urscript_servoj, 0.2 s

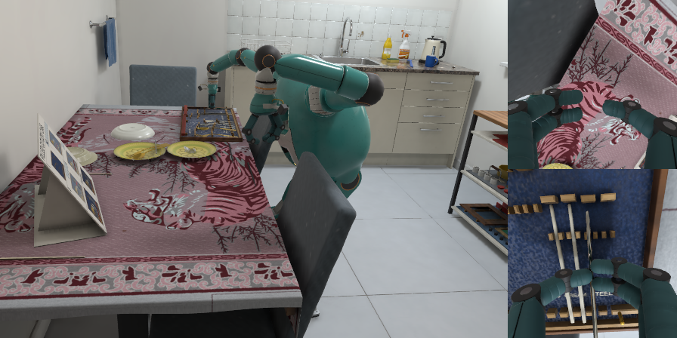R joints 52 102 -96 38 -21 64 -145, 240 -820 34, 1 -1 -100, -20 -98 0, 0, tips 0 -9 129, 12 6 131, -12 7 130. L joints 108 113 -69 99 -71 102 34, 401 498 288, 0 0 -100, 94 34 0, 21, tips 0 20 130, 12 -18 130, -12 -18 130. Torso joints 400. Base. Camera 805 1587 690, -31 -87 -38, -95 31 6
servoj([0.9120, 1.7771, -1.6763, 0.6686, -0.3722, 1.1214, -2.5391]) # right
rq_move(255) # right
set_thumb([0.000, -0.009, 0.129]) # right
set_index([0.012, 0.006, 0.131]) # right
set_middle([-0.012, 0.007, 0.130]) # right
servoj([1.8918, 1.9781, -1.2035, 1.7262, -1.2378, 1.7888, 0.5969]) # left
rq_move(212) # left
set_thumb([0.000, 0.020, 0.130]) # left
set_index([0.012, -0.018, 0.130]) # left
set_middle([-0.012, -0.018, 0.130]) # left
set_torso([0.400])
set_base([0.000, 0.000, 0.0000])

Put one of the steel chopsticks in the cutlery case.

servoj([0.9095, 1.7721, -1.6724, 0.6601, -0.3664, 1.1196, -2.5463]) # right
set_thumb([0.000, -0.006, 0.128]) # right
set_index([0.012, 0.004, 0.129]) # right
set_middle([-0.012, 0.004, 0.129]) # right
rq_move(211) # left
set_thumb([0.000, 0.021, 0.130]) # left
